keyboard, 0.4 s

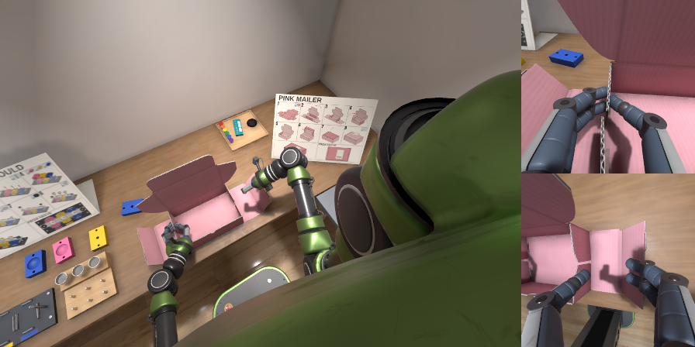R -34 802 392, -38 92 13, 80 26 54, 50, tips 0 -34 145, 12 33 147, -12 33 147. L -335 857 253, -45 43 78, 87 3 49, 0, tips 0 7 144, 12 -7 146, -12 -6 145. Base. Camera 915, 0 87 50, 100 0 0

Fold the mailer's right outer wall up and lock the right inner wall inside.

R> d2 f58 w3 k12 q2 j4
